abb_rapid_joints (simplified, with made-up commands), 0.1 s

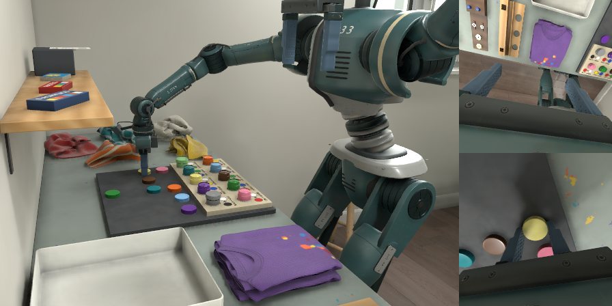R joints 77 48 -108 64 -86 61 -152, 521 -396 751, 0 0 -100, -21 -98 0, 40. L joints -14 128 34 109 130 -91 36, 367 303 1161, 0 0 -100, 0 -100 0, 110. Torso joints 385. Base. Camera 739 903 1213, -35 -89 -30, -93 36 2
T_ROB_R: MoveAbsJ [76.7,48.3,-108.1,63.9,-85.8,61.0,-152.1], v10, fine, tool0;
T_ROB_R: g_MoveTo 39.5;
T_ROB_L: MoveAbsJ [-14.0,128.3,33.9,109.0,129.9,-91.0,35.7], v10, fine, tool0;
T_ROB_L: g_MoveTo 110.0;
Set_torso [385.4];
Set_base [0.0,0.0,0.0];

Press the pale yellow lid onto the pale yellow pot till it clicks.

T_ROB_R: MoveAbsJ [78.3,49.8,-108.3,67.2,-86.7,62.1,-150.2], v150, fine, tool0;
T_ROB_R: g_MoveTo 29.5;
T_ROB_L: MoveAbsJ [-13.9,128.2,33.9,109.1,129.9,-91.0,35.7], v10, fine, tool0;
Set_base [0.1,0.1,0.0];
